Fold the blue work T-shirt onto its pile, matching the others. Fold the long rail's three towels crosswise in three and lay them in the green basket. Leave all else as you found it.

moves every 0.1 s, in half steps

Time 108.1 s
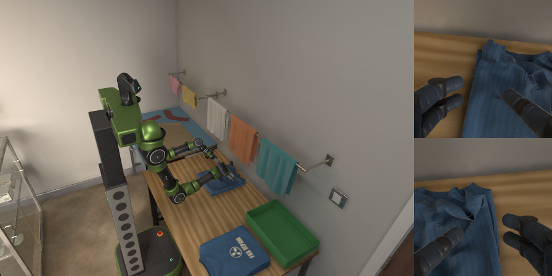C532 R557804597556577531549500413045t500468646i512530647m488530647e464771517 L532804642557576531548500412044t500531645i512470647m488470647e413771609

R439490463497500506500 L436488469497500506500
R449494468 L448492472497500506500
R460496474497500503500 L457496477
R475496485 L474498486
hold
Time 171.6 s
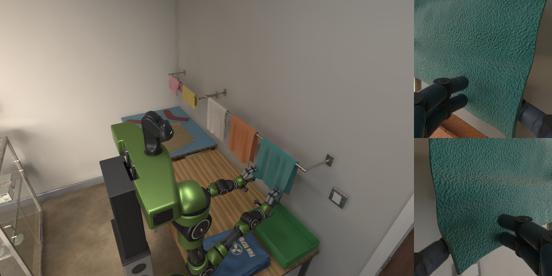C532 R612747496564446554452417474034t500474645i512525647m488525647e503775405 L587745541580446526548584526033t500526645i512475646m488475646e452775497

hold
hold
hold
hold
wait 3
R500500500t500504499i500496499m500496499 L500500500t500498500i500501500m500502500
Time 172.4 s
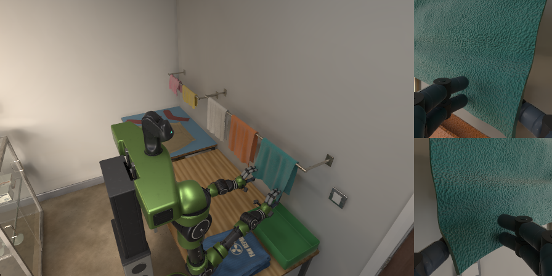C532 R611747496565446554452416474034t500474645i512525647m488525647e503775404 L586745541580446526548584526033t500526645i512475646m488475646e452775497

R503504500t500515495i500488496m500488496 L501504501t500490497i500507498m500507498
R504506502t500527489i500478493m500479493 L501506501t500495500i500504500m500505500
R504506502t500531484i500474490m500475490 L503508500t500496500i500504500
R501506501t500524488i500479492m500479492 L503508500t500498501i500502501m500503501
R501508501i500483493m500483494 L504508502t500497501i500503501m500504501
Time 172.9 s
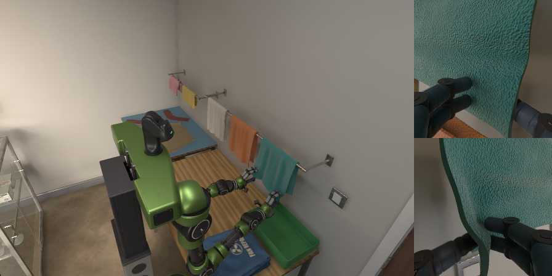C532 R612748497565446554452416474000t500494638i512510642m488509641e504775405 L587747541580446526548584526022t500520645i512480646m488480646e452775497

R501508501 L504508502t500496500i500504500m500504500
R504508502t500518490i500482492m500483493 L503506503t500496500i500505500m500505500
R504506502t500519490i500482492m500483492 L501506501t500495500i500505500m500505500
R504506502m500482492 L501508501i500505500m500505500
R503506500i500481491 L503508500t500496500i500505500m500505500
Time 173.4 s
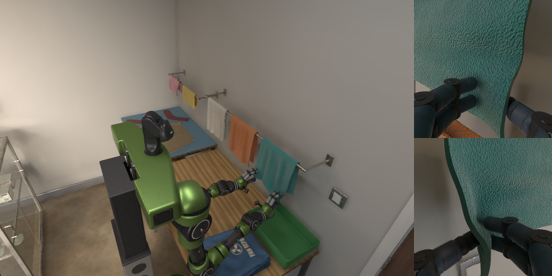C532 R613750497565446554452416474000t500494639i512509643m488509643e504774406 L588748542580446526548584526010t500513645i512486647m488487647e453775497

R501506501t500520488m500481491 L504508502t500495500i500505500m500505500
R501504501i500480490 Lt500495500i500505500m500505500
Rt500521488 Lt500495500i500505500m500505500
Rm500481491 Lt500495500i500505500m500506500
Lt500495500i500506500m500506500
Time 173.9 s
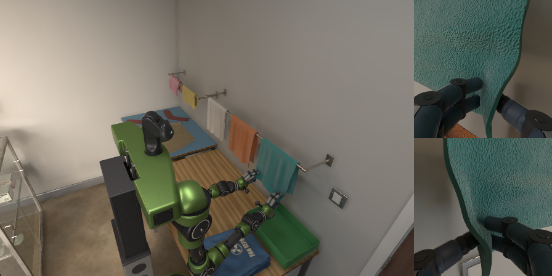C532 R614751498564446554452416474000t500494640i512509644m488509644e505774406 L589750542580446526548584526000t500509646i512491647m488492647e454775497

Rm500480490 Lt500494499i500506499m500507499
Ri500479490 Lt500498499i500508499m500508499
Lt500489495i500508496m500510495
Lt500476487i500518491m500520490
Rt500521487 Lt500465477i500527484m500528483
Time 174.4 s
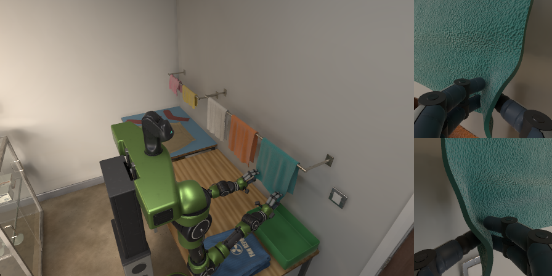C532 R614751498565446554452416474000t500494640i512509644m488509644e505774406 L589750542580446526548584526000t500508647i512495647m488494648e454775497

Lt500463474i500529483m500530481
Li500527483
hold
hold
Li500526484
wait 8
R486492491498500504500 L486494494500500503500
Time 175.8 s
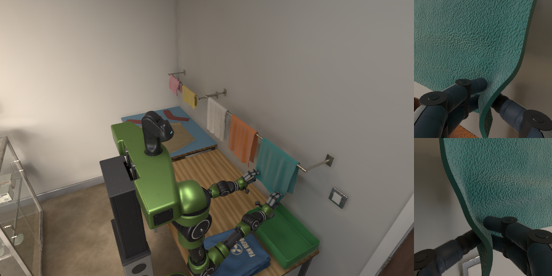C532 R614751498565446554452416474000t500494640i512509644m488509644e505774406 L589750542580446526548584526000t500507646i512496646m488494648e454775497

R474486483498500507500 L474490486497500506500
R457474477495500510500 L457480477495500510500
R446466471494500511500 L448472472494500511500
R443456468494500511500 L442464469494500511500
R443452468494500514500 L445458469494500511500
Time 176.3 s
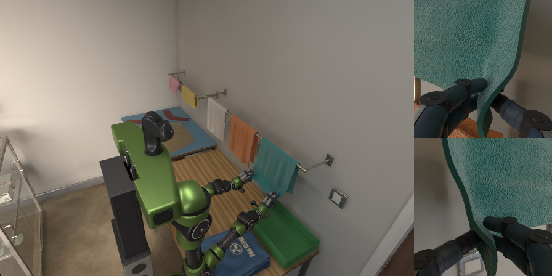C532 R606746493568452555458412477000t500494640i512509644m488509644e499775401 L581746538583452528542588523000t500507646i512496646m488494648e446775495

R448448469494498514500 L448454469492500512500
R449444471494498514500 L450450472492500512500
R453440472492500512500 L453444475492500512500
R455436474492500512500m500480490 L456438475492500512500
R457436477494500511500 L457434477492500512500
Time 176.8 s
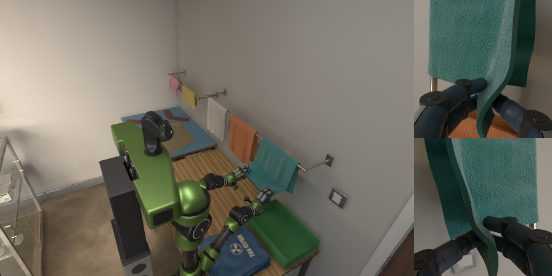C532 R596735487572463558467407481000t500494640i512509644m488509644e494775396 L571735533587462531534592518000t500507646i512496646m488494648e440775493

R461436478494500511500 L461434478494500511500
R468442483495500510500 L468442483495500510500
R477452486495500507500 L477452486495500507500
R485470492 L485468489
L492484494
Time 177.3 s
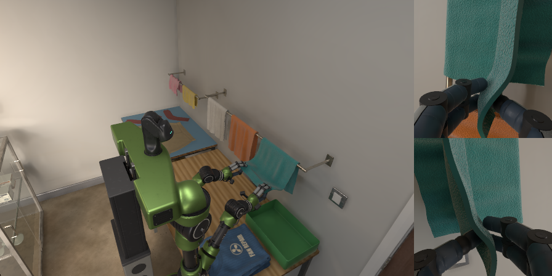C532 R590724484575470559473405485000t500494640i512508644m488509644e496775398 L565724529590469532527595515000t500507646i512496646m488494648e442775493

hold
hold
hold
R499496499 L499496499
R499490499e500490500 L499488499e501490501
R499476499e500476500 L499476499e500476500
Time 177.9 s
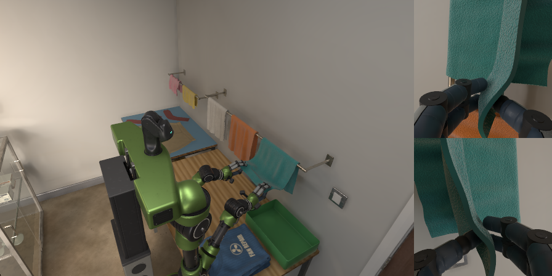C532 R590723484575470559473405485000t500494640i512508644m488509644e496775398 L565723529590469532527595515000t500507646i512496646m488494648e442775494

R499462499e500460500 L497462500e500460500
R497448497e501452501 L497448500e503452500
R496438498e505448506 L497436500e508448503
R497436500e507448507 L499434499e510448502
R497440500e505448506 L499440499e507448502
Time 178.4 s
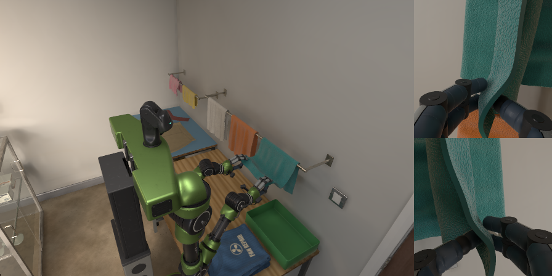C532 R590711484575470559473405485000t500494640i512508644m488509644e496766399 L565711529590469532527595515000t500507646i512496646m488494648e443766494

R499444499e503448503 L499444499e503448500
R499448499e500448500 L497448497e500448500
R497448497e500448500 L496446498e500448500
R497450497e500448500 L496450498e499448499
R497448497e501448501 L497448500e500448500
